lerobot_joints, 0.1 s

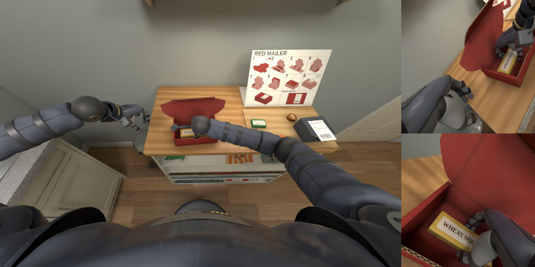R joints 49 16 -77 96 16 -80 71, 516 24 899, 0 1 -100, 100 10 0, 43, tips 15 17 124, 24 75 126, 6 75 125, -11 43 56, -22 42 51. L joints 59 74 -71 125 58 -53 33, 471 255 1022, 0 0 -100, -91 42 0, 26, tips 15 -26 125, 24 -67 125, 6 -68 125, -10 -40 66, -22 -39 60. Torso joints 797. Base. Head 0 57. Camera 120 0 1495, 54 0 -84, 0 -100 0
{"right_j1.pos": 48.6, "right_j2.pos": 15.9, "right_j3.pos": -76.8, "right_j4.pos": 96.2, "right_j5.pos": 16.1, "right_j6.pos": -80.2, "right_j7.pos": 70.8, "right_grip.pos": 45, "right_thumb_x.pos": 15.3, "right_thumb_y.pos": 16.8, "right_thumb_z.pos": 124.2, "right_index_x.pos": 24.0, "right_index_y.pos": 74.8, "right_index_z.pos": 125.5, "right_middle_x.pos": 6.2, "right_middle_y.pos": 75.0, "right_middle_z.pos": 125.2, "right_ring_x.pos": -10.5, "right_ring_y.pos": 43.2, "right_ring_z.pos": 55.8, "right_little_x.pos": -21.9, "right_little_y.pos": 41.7, "right_little_z.pos": 51.2, "left_j1.pos": 58.7, "left_j2.pos": 73.7, "left_j3.pos": -71.0, "left_j4.pos": 124.7, "left_j5.pos": 57.6, "left_j6.pos": -52.9, "left_j7.pos": 32.6, "left_grip.pos": 27, "left_thumb_x.pos": 15.1, "left_thumb_y.pos": -26.1, "left_thumb_z.pos": 124.7, "left_index_x.pos": 24.1, "left_index_y.pos": -67.0, "left_index_z.pos": 125.4, "left_middle_x.pos": 6.3, "left_middle_y.pos": -67.6, "left_middle_z.pos": 125.5, "left_ring_x.pos": -9.7, "left_ring_y.pos": -40.1, "left_ring_z.pos": 66.2, "left_little_x.pos": -21.6, "left_little_y.pos": -38.8, "left_little_z.pos": 59.8, "t1.pos": 796.9, "forward.pos": 0.0, "left.pos": 0.0, "turn_left.pos": 0.0, "pan.pos": -0.1, "tilt.pos": 57.2}

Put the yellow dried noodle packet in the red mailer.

{"right_j1.pos": 48.5, "right_j2.pos": 16.0, "right_j3.pos": -76.8, "right_j4.pos": 96.4, "right_j5.pos": 16.1, "right_j6.pos": -80.2, "right_j7.pos": 70.8, "right_grip.pos": 30, "right_thumb_x.pos": 14.8, "right_thumb_y.pos": 19.8, "right_thumb_z.pos": 123.7, "right_index_x.pos": 24.0, "right_index_y.pos": 72.8, "right_index_z.pos": 125.0, "right_middle_x.pos": 6.2, "right_middle_y.pos": 73.0, "right_middle_z.pos": 124.7, "right_ring_x.pos": -10.3, "right_ring_y.pos": 42.7, "right_ring_z.pos": 55.9, "right_little_x.pos": -21.3, "right_little_y.pos": 41.2, "right_little_z.pos": 51.5, "left_j1.pos": 58.7, "left_j2.pos": 73.7, "left_j3.pos": -71.0, "left_j4.pos": 124.7, "left_j5.pos": 57.6, "left_j6.pos": -52.9, "left_j7.pos": 32.6, "left_grip.pos": 27, "left_thumb_x.pos": 14.5, "left_thumb_y.pos": -26.5, "left_thumb_z.pos": 125.0, "left_index_x.pos": 24.1, "left_index_y.pos": -67.0, "left_index_z.pos": 125.4, "left_middle_x.pos": 6.3, "left_middle_y.pos": -67.0, "left_middle_z.pos": 125.6, "left_ring_x.pos": -9.7, "left_ring_y.pos": -40.1, "left_ring_z.pos": 66.4, "left_little_x.pos": -21.4, "left_little_y.pos": -38.7, "left_little_z.pos": 59.7, "t1.pos": 797.0, "forward.pos": -0.1, "left.pos": 0.0, "turn_left.pos": 0.0, "pan.pos": -0.1, "tilt.pos": 57.1}
